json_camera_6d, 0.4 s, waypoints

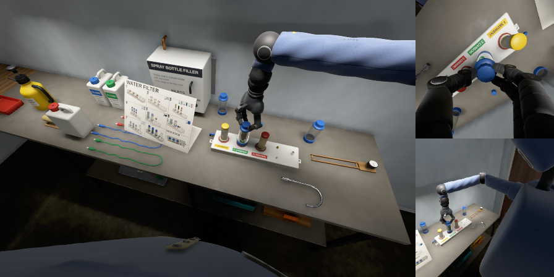R 185 -68 848, 0 60 80, -52 -69 51, 28, tips 0 -26 176, 15 25 177, -15 25 177. Base. Camera 825, 0 -61 -80
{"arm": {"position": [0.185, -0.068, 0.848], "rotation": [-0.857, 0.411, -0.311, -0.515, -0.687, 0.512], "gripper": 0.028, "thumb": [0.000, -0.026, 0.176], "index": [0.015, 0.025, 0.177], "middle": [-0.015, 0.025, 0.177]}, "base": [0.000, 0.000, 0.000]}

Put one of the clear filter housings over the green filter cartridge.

{"arm": {"position": [0.184, -0.064, 0.850], "rotation": [-0.998, -0.046, 0.040, 0.061, -0.794, 0.605], "gripper": 0.013, "thumb": [0.000, -0.020, 0.174], "index": [0.015, 0.021, 0.176], "middle": [-0.015, 0.020, 0.176]}, "base": [0.000, 0.000, 0.000]}
